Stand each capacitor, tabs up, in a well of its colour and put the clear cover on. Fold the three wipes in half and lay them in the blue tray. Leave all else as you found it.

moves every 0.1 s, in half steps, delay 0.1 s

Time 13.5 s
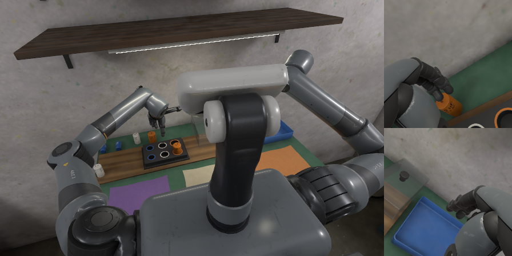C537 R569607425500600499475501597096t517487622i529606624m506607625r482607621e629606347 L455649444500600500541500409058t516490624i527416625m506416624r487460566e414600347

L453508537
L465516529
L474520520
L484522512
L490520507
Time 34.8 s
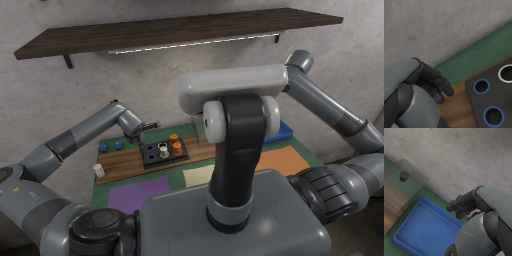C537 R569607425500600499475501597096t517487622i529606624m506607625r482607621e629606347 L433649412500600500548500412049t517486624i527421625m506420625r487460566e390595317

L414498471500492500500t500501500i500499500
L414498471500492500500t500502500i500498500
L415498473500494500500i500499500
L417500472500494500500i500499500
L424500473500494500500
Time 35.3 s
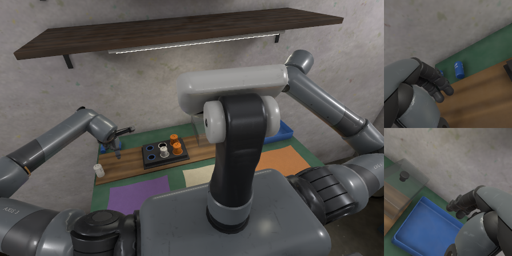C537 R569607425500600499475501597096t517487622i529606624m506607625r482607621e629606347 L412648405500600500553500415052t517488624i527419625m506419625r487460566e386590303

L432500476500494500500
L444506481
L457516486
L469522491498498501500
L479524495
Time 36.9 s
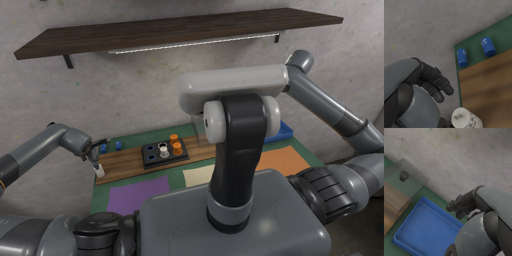C537 R569607425500600499475501597096t517487622i529606624m506607625r482607621e629606347 L391657398500600500557500418049t517486624i527420625m506421624r487460566e385588293

L500530500t501494500i500503500m500503500r500500498
L500526500t500499500i500501500m500500501r500500501
L502522499t500495500i500503500m500503500r500500499
L500514500t500502500i500501500m500499500r500500501
L500508500
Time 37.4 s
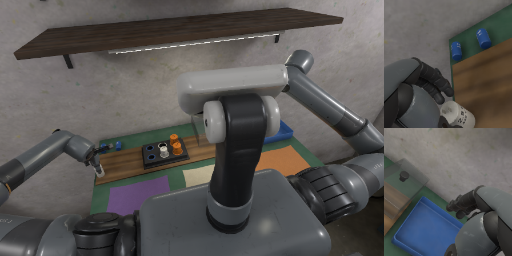C537 R569607425500600499475501597096t517487622i529606624m506607625r482607621e629606347 L391664398500600500557500418042t517481624i526423625m506423625r487460566e385591295

L500504500m500499500
hold
hold
Lt500497500i500503500m500503500
Lt500495500i499506500m500505500
Lt500495500m500505500
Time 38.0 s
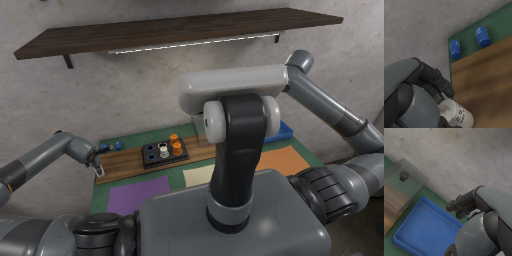C537 R569607425500600499475501597096t517487622i529606624m506607625r482607621e629606347 L391665398500600500557500418040t517482624i526426625m506425624r487460567e385591295

Lt500495500i499506500m500505500
Lt500496500i499506500m500505500
Lt500496500i499506500m500505500
Lt500496500i499506500m500505500
Lt500500499i500501500m500505500
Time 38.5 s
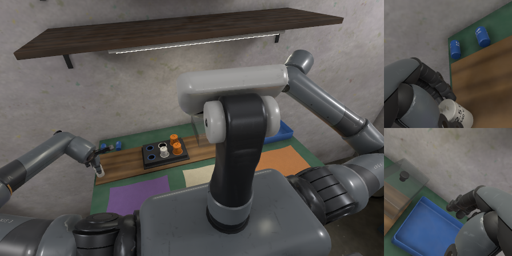C537 R569607425500600499475501597096t517487622i529606624m506607625r482607621e629606347 L391665398500600500557500418028t517477624i525433625m506432624r487460567e385591295

Lm500505500
Lt500496500i500504499m500500499
Lt501491499i499506499m500501499r500500499
Lt501488498i499507499m500502499r500500497
hold
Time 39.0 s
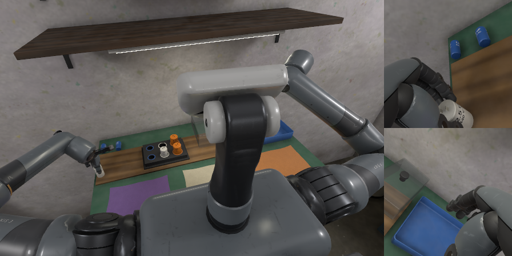C537 R569607425500600499475501597096t517487622i529606624m506607625r482607621e629606347 L391665398500600500557500418026t517476624i525435625m506434624r487460566e385591295

Lm500504499r500500497
Li499507498r500500497
Lr500500497
Lt501490498r500500497
Lt501489498r500500497
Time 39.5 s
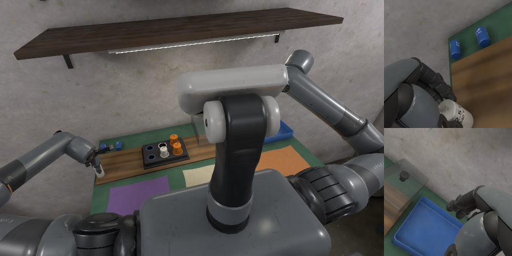C537 R569607425500600499475501597096t517487622i529606624m506607625r482607621e629606347 L391665398500600500557500418025t517476624i525435625m506435624r487460560e385591295

L499494498i499507498
L499484498r500499498
L500468500t502488498
L503456501i499508498r500499499
L506446504m500504498r500499499
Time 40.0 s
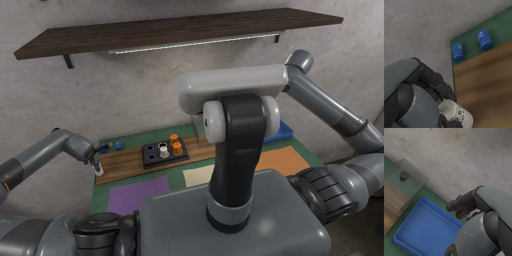C537 R569607425500600499475501597096t517487622i529606624m506607625r482607621e629606347 L391661398500600500557500418025t516476624i525435625m506435624r487459558e385590294

L515444508r500499499
L537460522500496500500t501487497r500499499
L559482538500492500500
L572494547500490500500
L578498549500490500500t502487497m500505499
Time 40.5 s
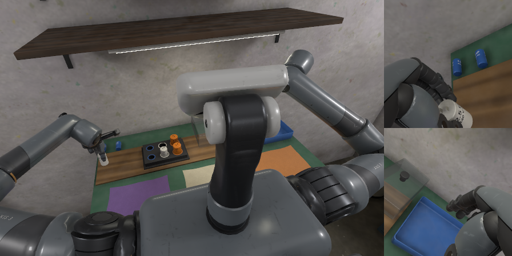C537 R569607425500600499475501597096t517487622i529606624m506607625r482607621e629606347 L401651404500600500560500420024t516475624i525435625m506435624r486457556e385589299

L579500548500492500500
L579500548500492500500
L579500548500490500500
L579500548500490500500
L579498548500492500500
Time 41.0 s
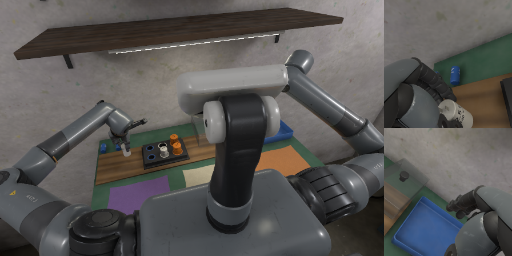C537 R569607425500600499475501597096t517487622i529606624m506607625r482607621e629606347 L422651417500600500567499426024t516475624i525435625m506435625r486457556e391597320

L577498547500492500500
L578498549502490499500
L577500547503490501500
L572500542501492502500
L566500539500494500500
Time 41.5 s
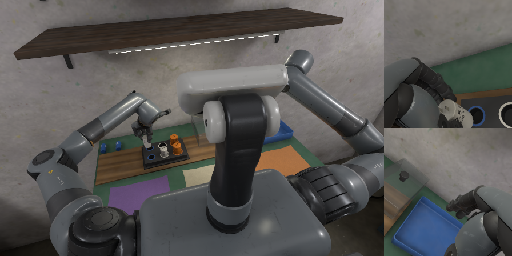C537 R569607425500600499475501597096t517487622i529606624m506607625r482607621e629606347 L443651430500600500573500432024t516475624i525435625m506435625r486457556e405600340

L554504531500494500500
L542508526
L529514517502498499500
L520520508502498499500
L511518504
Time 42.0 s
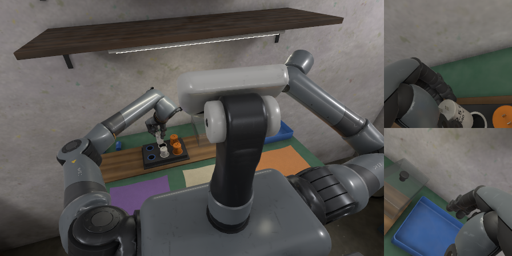C537 R569607425500600499475501597096t517487622i529606624m506607625r482607621e629606347 L456654438500600500576500435024t516475624i525435625m506435625r486457556e419601351

L505512502
L502506499
hold
hold
hold
L500502500
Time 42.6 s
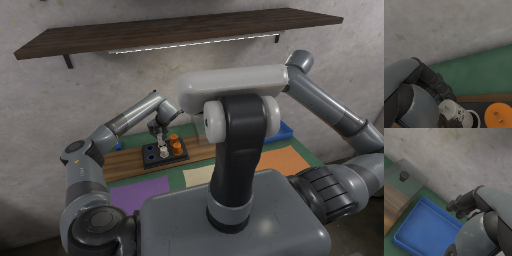C537 R569607425500600499475501597096t517487622i529606624m506607625r482607621e629606347 L456656438500600500576500435024t516475624i525435625m506435625r486457556e419602351

L500506500
L500510500
L500514500e501514497
L500520500
L500522500
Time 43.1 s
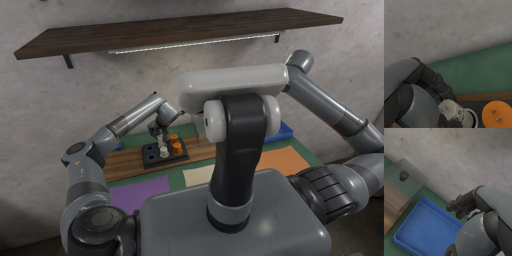C537 R569607425500600499475501597096t517487622i529606624m506607625r482607621e629606347 L456658438500600500576500435024t516475624i525435625m506435625r486457556e420604351

L500520500
L498516501
L498512501
L500508500
hold
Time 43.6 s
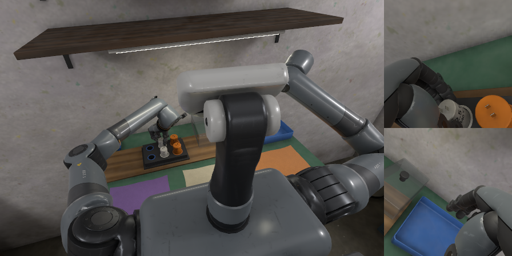C537 R569607425500600499475501597096t517487622i529606624m506607625r482607621e629606347 L456663438500600500576500435024t516475624i525435625m506435625r486457556e420606351

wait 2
Lt501494499i500505499m500502499
Lt500499500i500501500m500501500
Lt500501500i500499500m500499500
Lt500501500i500498500m500498500
Lt500502500i500498500m500497500
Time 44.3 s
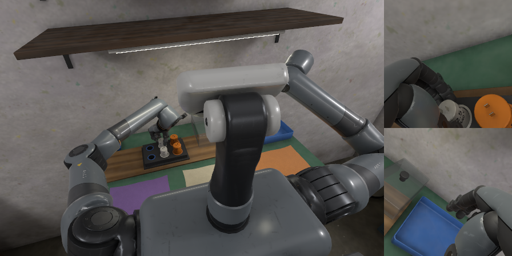C537 R569607425500600499475501597096t517487622i529606624m506607625r482607621e629606347 L456663438500600500576500435027t516477624i525434626m506434625r486457556e420606351

Lt500502500i500497500m500497500
Lt500507500i501491500m500492500r500501504
Lt500504500i501492499r500501505
Lt500502500i500495499r500501505
Lr500501505
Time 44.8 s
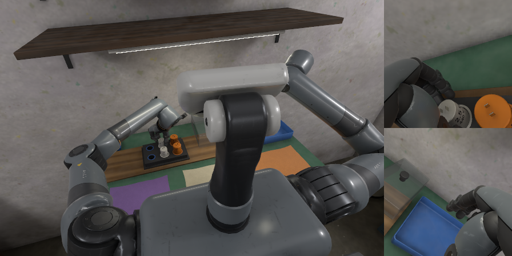C537 R569607425500600499475501597096t517487622i529606624m506607625r482607621e629606347 L456663438500600500576500435041t516483624i526425625m506425625r487458560e420606351

Lr500501505
Lr500501504
Li500501500
hold
Lt501499500
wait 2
L499494498
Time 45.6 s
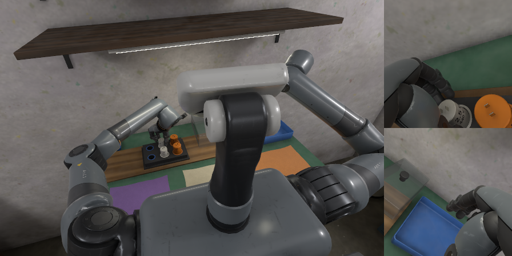C537 R569607425500600499475501597096t517487622i529606624m506607625r482607621e629606347 L456663438500600500576500435040t517482624i526425625m506425625r487460566e420606351

L499484498t500501500i500499500m500499500
L500470500
L500458500t500502500i500498500m500499500
L496446500500498500500m500499500
L487442500502494499500t500502500i500498500m500498500
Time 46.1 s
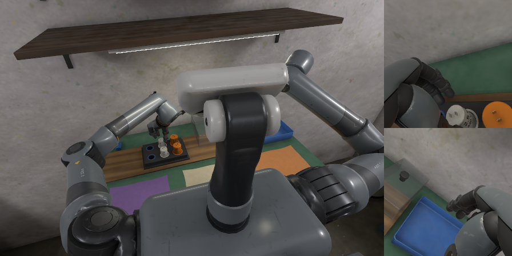C537 R569607425500600499475501597096t517487622i529606624m506607625r482607621e629606347 L456654438500600500577500436043t517483624i526424625m506423625r487460566e419602351

L466460499504488498500
L441480498506478499500t500502500i500498500m500498500
L426498499508472498500
L420504500510470497500t500502500i500498500m500499500e475510481
L418506501510468497500m500499500
